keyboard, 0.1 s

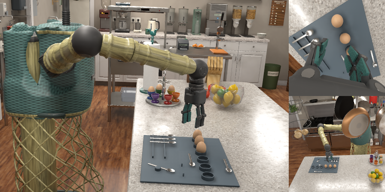R 234 534 1482, -1 100 1, 71 1 -71, 58. Base. Camera 665, 1 28 96, 100 -4 0

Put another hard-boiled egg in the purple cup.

> d9 f2 s19 q2
